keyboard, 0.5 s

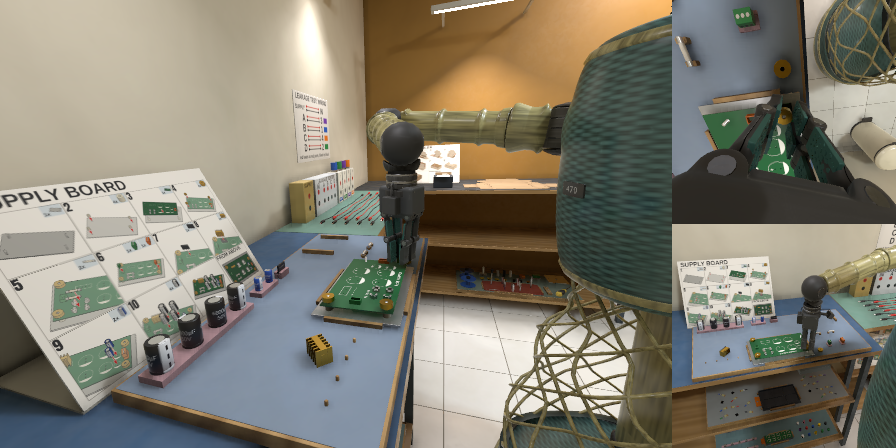R 131 234 652, 0 100 0, 73 0 -69, 17. Base. Camera 300, -1 24 97, 100 5 0

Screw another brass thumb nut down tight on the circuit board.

> e55 x8
